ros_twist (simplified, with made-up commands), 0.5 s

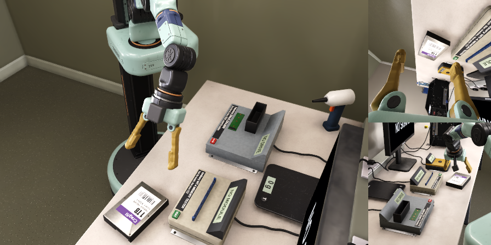R 495 -159 120, 24 -44 -86, 83 56 -6, 100. Camera 990 -313 669, -67 32 -66, 44 90 0

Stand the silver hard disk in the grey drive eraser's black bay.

twist: {linear: {x: 0.049, y: -0.035, z: -0.103}, angular: {x: -0.10, y: -0.17, z: -0.25}}
gripper: {position: 0.100}
